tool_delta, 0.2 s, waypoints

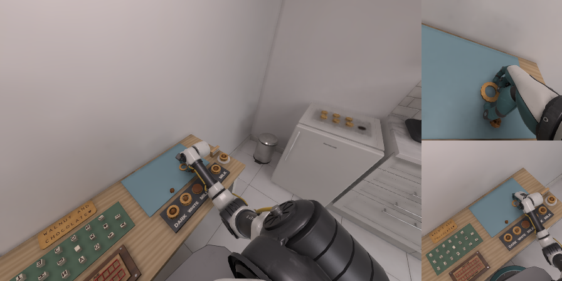R -153 647 524, -20 97 -14, -57 0 82, 38, tips 14 11 114, 15 84 116, 6 43 74, -10 41 66, -21 39 60. Base. Camera 661, 0 65 76, 100 -1 0

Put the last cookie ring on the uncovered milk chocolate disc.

R500500500500500499501t500499501i500499500m500500500r500500499l501500499 B500500500
